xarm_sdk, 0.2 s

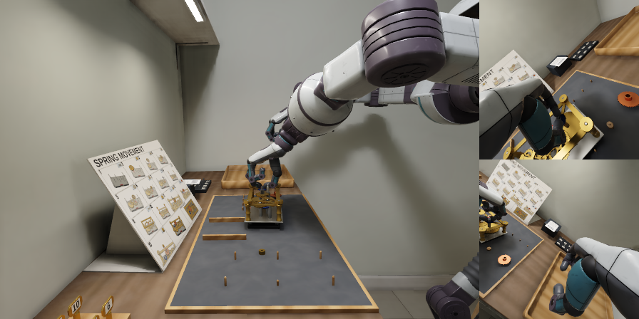R 641 -470 214, 0 0 -100, 100 9 0, 19, tips 24 30 133, 25 86 135, 9 54 93. L 749 -123 92, 7 2 -100, -94 33 -6, 0, tips 24 -42 133, 27 -69 136, 9 -56 79. Base. Camera 794 851 357, 3 -99 -16, -100 -2 -3
right.set_servo_cartesian([640.8, -470.1, 213.6, -179.9, 0.2, 95.2])
right.set_gripper_position(136)
right.move_thumb(24.1, 30.5, 132.8)
right.move_index(25.4, 85.9, 135.0)
right.move_middle(8.7, 54.0, 92.6)
left.set_servo_cartesian([749.2, -123.2, 92.1, -176.7, 2.5, -109.2])
left.set_gripper_position(3)
left.move_thumb(24.0, -41.8, 132.9)
left.move_index(27.2, -69.4, 135.6)
left.move_middle(8.7, -55.9, 78.6)
base.move(0.0, 0.0, 0.0)

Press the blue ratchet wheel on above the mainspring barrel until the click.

right.set_servo_cartesian([640.9, -469.1, 220.6, -180.0, 0.2, 95.1])
right.set_gripper_position(154)
right.move_thumb(24.2, 28.7, 132.8)
right.move_index(25.4, 87.6, 135.0)
right.move_middle(8.7, 54.0, 92.8)
left.set_servo_cartesian([749.2, -123.1, 92.8, -176.6, 2.5, -108.5])
left.set_gripper_position(0)
left.move_thumb(24.0, -40.8, 132.9)
left.move_index(27.2, -70.4, 135.6)
left.move_middle(8.6, -55.9, 78.5)
base.move(0.1, -0.2, 0.0)
